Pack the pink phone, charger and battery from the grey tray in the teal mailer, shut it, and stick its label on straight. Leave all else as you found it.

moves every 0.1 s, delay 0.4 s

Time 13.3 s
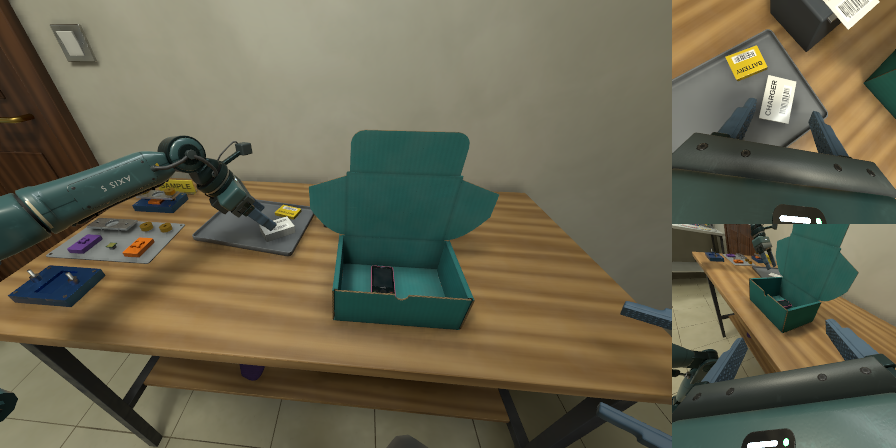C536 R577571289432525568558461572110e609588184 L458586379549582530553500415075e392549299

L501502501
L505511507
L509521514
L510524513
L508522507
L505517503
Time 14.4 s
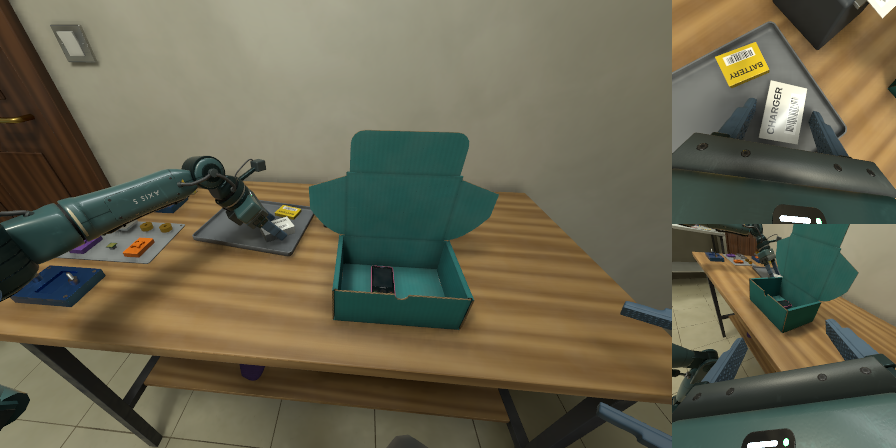C536 R577571289432525568557461572110e609588184 L462599384549582530553500415075e397554303

hold
hold
L500500500
hold
hold
hold
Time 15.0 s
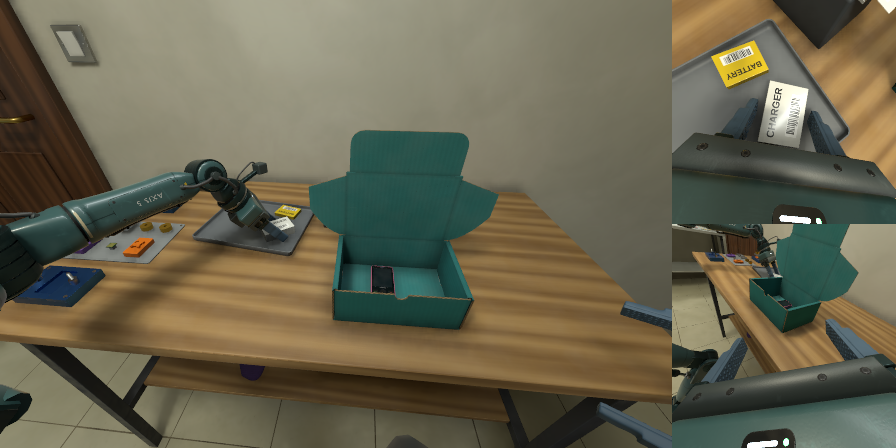C536 R577571289432525568557461572110e609588184 L462599384549582530552500415061e397554304

L500500500500500500495
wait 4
L500484500
L500466500
L501454500500502500500e501481504
L503451499500504501500
L504450496500506501500
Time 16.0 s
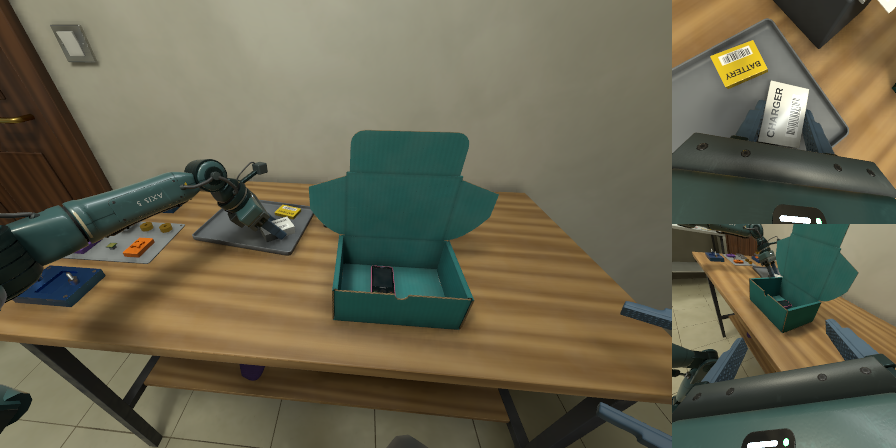C536 R577571289432525568557461572110e609588184 L462599384549582530552500415049e397554304

L506454492500507500500
L508466483500507500500
L510479473500507500500
L513494461500508500500
L516505453500508499500
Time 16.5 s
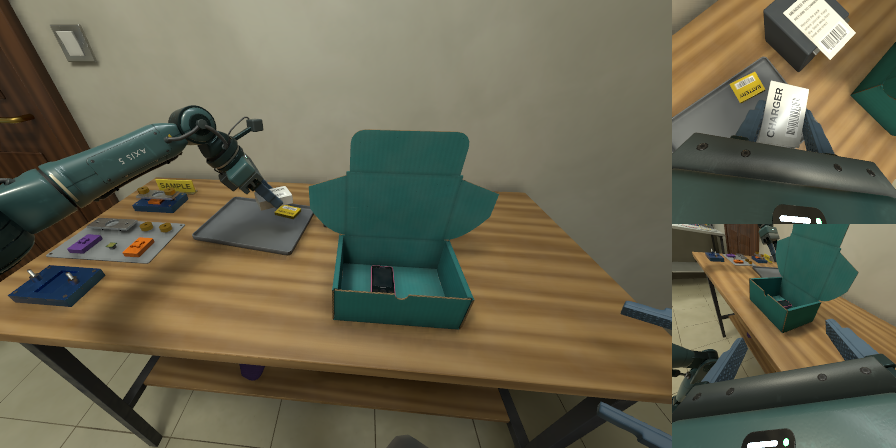C536 R577571289432525568557461572110e609588184 L464572382551582526545500411049e399544306

L517511449499507499500
L517513448499507500500
L521513451499508500500
L525512456500508499500
L531510463500508499500e505499505
